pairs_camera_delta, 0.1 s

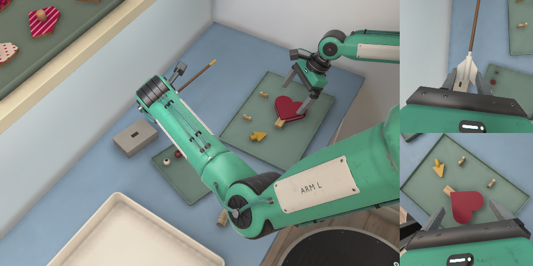R 293 -113 1297, -40 66 64, -28 -75 59, 110. L -101 -83 1144, 0 2 100, 69 72 -1, 45. Base. Camera 1033, -3 -61 -79

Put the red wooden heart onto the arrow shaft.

R: position x=-4 y=+11 z=+13 rotation rx=+0.0 ry=+0.3 rz=+0.4 | L: position x=+0 y=+0 z=+0 rotation rx=+0.0 ry=+0.0 rz=+0.0 grip=-10 | base forward=+0 left=+0 turn_left=+0.0
